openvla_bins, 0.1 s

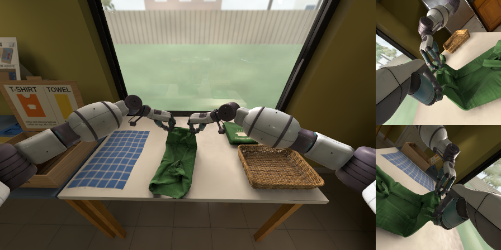R 34 34 748, -19 57 80, -92 -39 6, 0, tips 20 46 154, 32 61 155, 5 63 155. L -110 25 768, 27 62 74, -96 23 15, 0, tips 19 -46 154, 26 -64 155, 6 -60 153. Base. Head 0 35. Camera 581, 0 -82 -57

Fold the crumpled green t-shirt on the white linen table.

125 134 115 135 128 129 0 128 128 128 128 128 128 128 128 128 126 134 116 135 129 128 0 128 128 128 128 128 128 128 128 128 128 128 128 128 128
